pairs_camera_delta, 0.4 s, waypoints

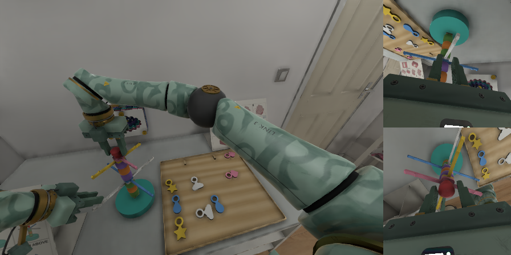R -248 78 443, 0 83 56, 100 -1 0, 41. L -300 219 419, 31 33 89, -88 -26 40, 20. Base. Head -27 34. Camera 615, 0 -82 -57

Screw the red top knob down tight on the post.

R: position x=+0 y=+0 z=+0 rotation rx=-0.4 ry=-43.2 rz=-29.7 | L: position x=+0 y=+0 z=+0 | base forward=+0 left=+0 turn_left=+0.0
